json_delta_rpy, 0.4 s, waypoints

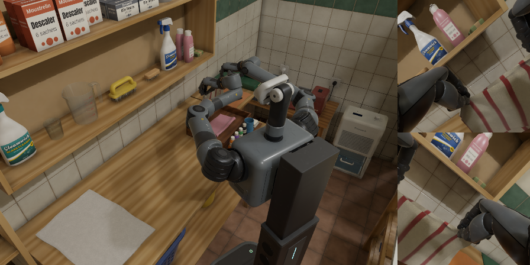R 765 -313 1106, 39 17 -91, 84 35 42, 0, tips 17 37 124, 24 50 125, 6 47 124, -14 43 56. L 688 -136 1107, 40 18 -90, -83 -36 -43, 0, tips 15 -38 124, 24 -49 125, 6 -50 126, -13 -47 121. Base. Camera -504 680 1969, 66 -42 -62, -55 -84 0

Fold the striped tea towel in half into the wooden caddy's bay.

{"right": {"position": {"x": -0.1, "y": 0.1, "z": -0.1}, "thumb": {"thumb_x": 2.8, "thumb_y": 23.8, "thumb_z": -9.9}, "index": {"index_x": -0.9, "index_y": -12.8, "index_z": -5.1}, "middle": {"middle_x": 0.0, "middle_y": -8.8, "middle_z": -5.2}, "ring": {"ring_x": 0.2, "ring_y": -0.7, "ring_z": 0.5}}, "left": {"position": {"x": -0.1, "y": 0.0, "z": -0.1}, "grip": 0.01, "thumb": {"thumb_x": 3.8, "thumb_y": -23.3, "thumb_z": -8.9}, "index": {"index_x": -0.9, "index_y": 12.8, "index_z": -5.5}, "middle": {"middle_x": 0.0, "middle_y": 8.2, "middle_z": -4.1}, "ring": {"ring_x": -0.2, "ring_y": 0.1, "ring_z": 0.0}}}
